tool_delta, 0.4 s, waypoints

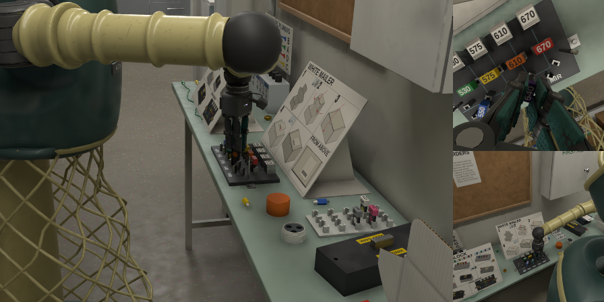R 40 593 1494, 0 100 0, -55 0 -84, 12. Camera 1532, 1 38 92, 100 -2 0

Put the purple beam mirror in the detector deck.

R501503503500503500488
